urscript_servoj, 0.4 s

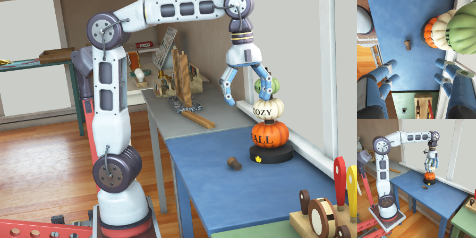R joints 23 0 91 -2 88 -23, 679 -172 213, 0 -3 -100, 100 0 0, 80, tips 18 -48 146, 18 48 147, -18 48 147, -18 -48 147. Torso joints 76. Camera 315 -1431 512, 13 96 -25, 98 -16 -11
servoj([0.4078, -0.0065, 1.5935, -0.0303, 1.5435, -0.4092])
rq_move(94)
set_thumb([0.018, -0.048, 0.146])
set_index([0.018, 0.048, 0.147])
set_middle([-0.018, 0.048, 0.147])
set_ring([-0.018, -0.048, 0.147])
set_torso([0.076])

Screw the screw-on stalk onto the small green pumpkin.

servoj([0.4597, -0.0579, 1.9267, 0.0421, 1.3049, -0.5867])
set_middle([-0.018, 0.049, 0.146])
